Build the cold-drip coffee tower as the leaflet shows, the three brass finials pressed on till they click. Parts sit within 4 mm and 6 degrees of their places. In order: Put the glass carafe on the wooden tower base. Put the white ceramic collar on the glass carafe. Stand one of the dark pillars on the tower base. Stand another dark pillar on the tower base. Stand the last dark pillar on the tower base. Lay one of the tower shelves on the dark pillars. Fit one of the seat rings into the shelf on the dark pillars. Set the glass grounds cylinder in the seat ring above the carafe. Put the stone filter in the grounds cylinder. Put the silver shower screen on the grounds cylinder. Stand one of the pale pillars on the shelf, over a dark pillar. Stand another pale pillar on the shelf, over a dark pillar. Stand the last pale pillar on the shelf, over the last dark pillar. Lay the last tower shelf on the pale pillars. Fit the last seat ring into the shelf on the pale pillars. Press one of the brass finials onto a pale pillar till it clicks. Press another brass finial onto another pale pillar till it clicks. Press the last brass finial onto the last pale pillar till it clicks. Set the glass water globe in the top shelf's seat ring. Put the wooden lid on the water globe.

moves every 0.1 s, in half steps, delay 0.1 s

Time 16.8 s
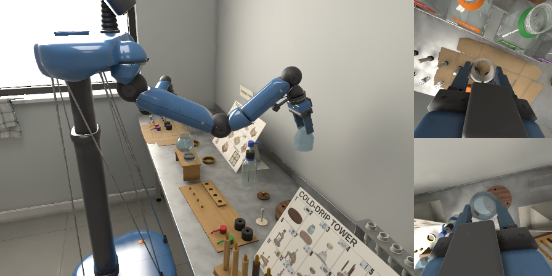C523 R599616539537593507526497404056e514610536 L449678778522597512547500412056e415643697

B499433500
B499433500
B500434500
R500498500 B500435500
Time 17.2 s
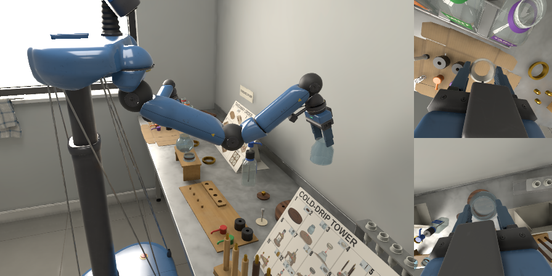C523 R607616510537593507526497404056e522610508 L458678749522597512547500412056e424643668

B499436500
B499439500
B499443500
B500448500
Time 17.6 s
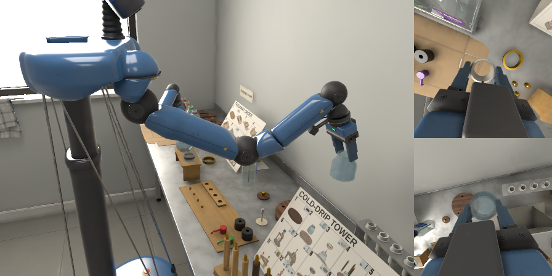C523 R616617483537593507526497404056e530610480 L466678722522597512547501412056e432643641

B500451500
B500456500
B499462500
B499467500
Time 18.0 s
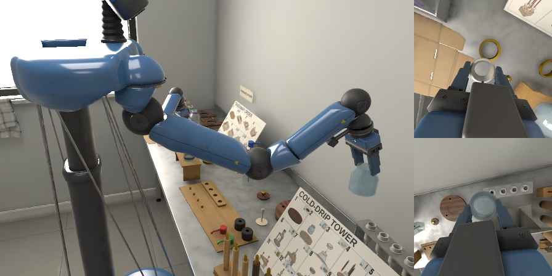C523 R622616461537593507526497404056e536610459 L472678701522597512547501412056e438643620

B500473500
B500480500
B500486500
B500493500
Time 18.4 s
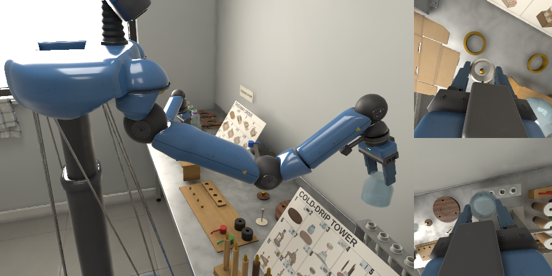C523 R625616449537593507526497404056e540610447 L475678688522597513547501412056e441643608

hold
hold
hold
hold
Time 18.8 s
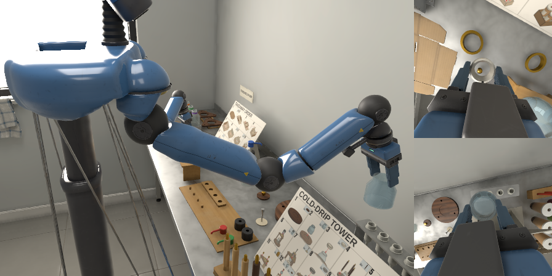C523 R626616448537593507526497404056e540610445 L476678687522597512547501412056e442643606

hold
hold
hold
hold
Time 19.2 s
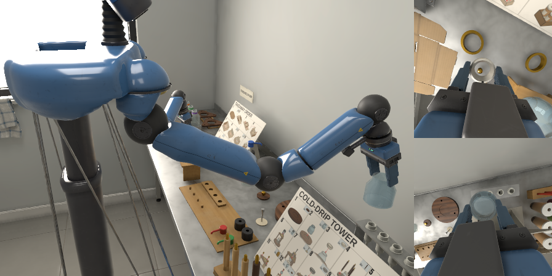C523 R626616448537593507526497404056e540610446 L476678687522597512547501412056e442643606

hold
R490510519499498498500 L510478499502502499500
R483524539501496498500 L526452495506504498500
R478538557501494498500 L545436488512506497500
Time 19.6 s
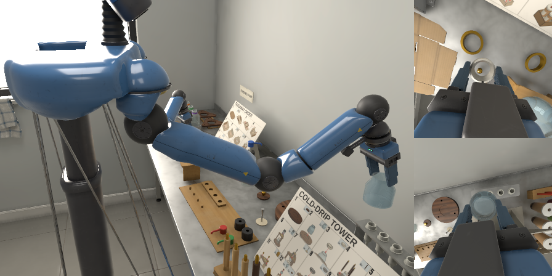C523 R625617450538592507527497404056e540612446 L477676687522597513546501411056e442643606

R473546571501492496500 L563430482514506496500
R467552579501492496500 L572430475515506494500
R465552581501492498500 L576434468515508494500
R465550579502490499500 L577438462513508493500
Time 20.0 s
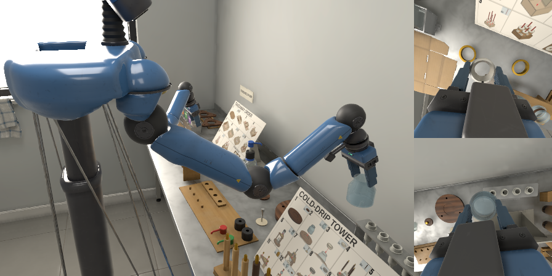C523 R619627465540591510532497405056e533623454 L490661683526594521543509410056e448642605

R465550579502490499500 L578440457510510491500
R465552579502490499500 L578444451510510491500
R463554580502490499500 L577448447510508491500
R464552577502492501500 L576452443508508492500
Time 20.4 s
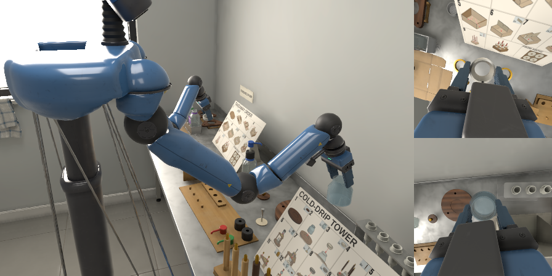C523 R612639483539591514539497408056e525632461 L507648674533590528537515408056e455642601

R466554577501492502500 L575456439508508492500
R466558577501490502500 L574458435506510490500
R466560575501490502500 L573462431504510491500
R467560573501490504500 L572466428502510491500
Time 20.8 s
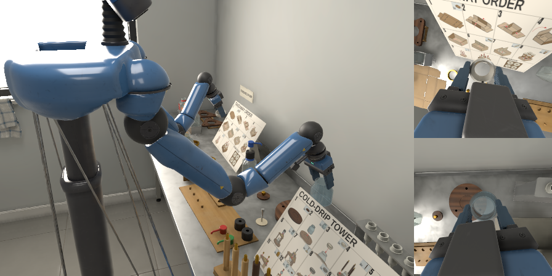C523 R604652500537591517545498411056e517639468 L524638660540586531532518407056e463642596

R469564570501492504500 L571470424502510491500
R471568563499492504500 L569472422500510492500
R475568554499492502500 L566476421498510494500
R483558537501496502500 L565480417498510494500
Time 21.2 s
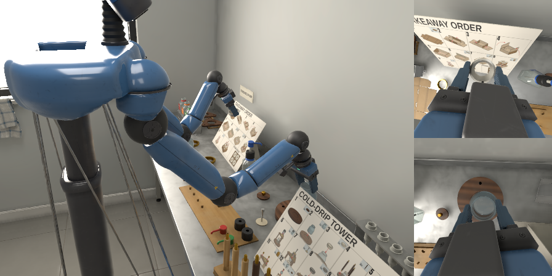C523 R597667516533592519551500414056e511642473 L540632644548583529526518405056e471641590

R489546519501498502500 L562484414497510495500
R494524508 L561490410495510497500
L559494408495510497500
L555500409496510499500
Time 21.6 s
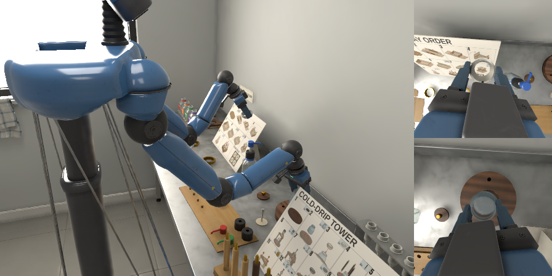C523 R595677522532593520553500415056e508644474 L554628624552582523520515403056e478640583

L553504408494510500500
L550510406492510502500
L546516406493510504500
L541524405493510506500
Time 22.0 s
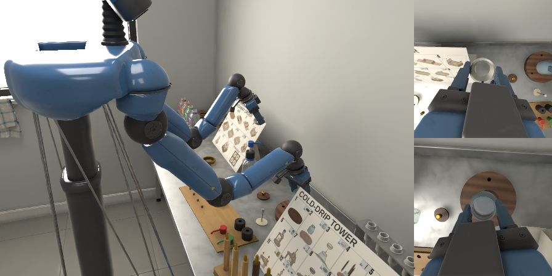C523 R595677522532593520553500415056e508644474 L566630604553583516513511401056e484639574

L538530406492508508500
L532538407492508510500
L526546409493508512500
L519558413493508514500
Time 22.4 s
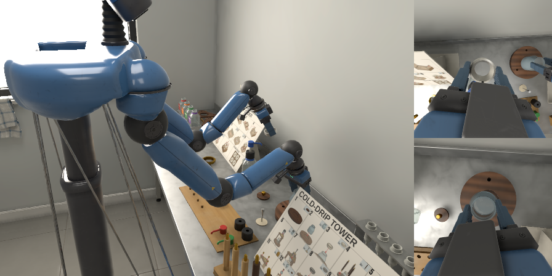C523 R595677522532593520553500415056e508644474 L575637582549587508506506400056e488638565

L512566418495508514500
L504576427496506516500
L494582437496504517500
L486586452496504516500
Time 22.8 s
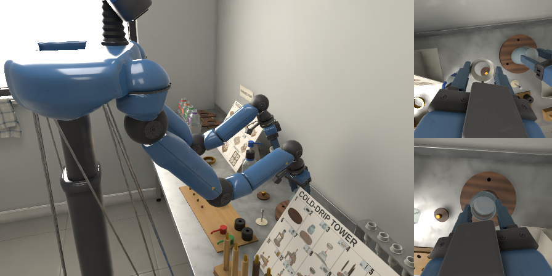C523 R595677522532593520553500415056e508644474 L578652564538592502500502400056e488639557

L476588465498504515500
L477574481499502513500
L479552491500500508500
L489526497
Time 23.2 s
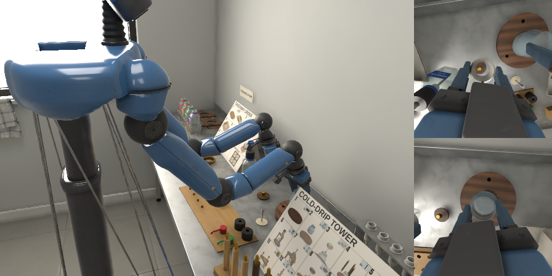C523 R595677522532593520553500415056e508644474 L574670556527596500497500400056e484643553

hold
hold
hold
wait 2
R501496502 L499496502
